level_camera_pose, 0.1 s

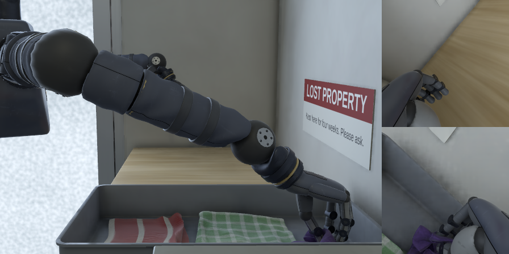R 238 301 708, 20 98 0, 97 -20 13, 3, tips 11 33 125, 21 50 125, 4 52 127, -13 48 122, -28 49 110. L -34 202 1586, 0 100 0, -95 0 32, 60, tips 15 -9 124, 21 -84 125, 4 -84 125, -12 -84 122, -28 -86 110. Base. Camera 355, 0 15 99, 100 0 0
R559575427520598500597480513003t500500500i500500500m500500500r500500500l500500500 L492551646500600500405500532060t500500500i500500500m500500500r500500500l500500500 B500500500

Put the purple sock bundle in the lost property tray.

R564578426520598500597480513000t508534486i498481491m501489494r500500499 L492551646500600500405500532061i500499500l500501500
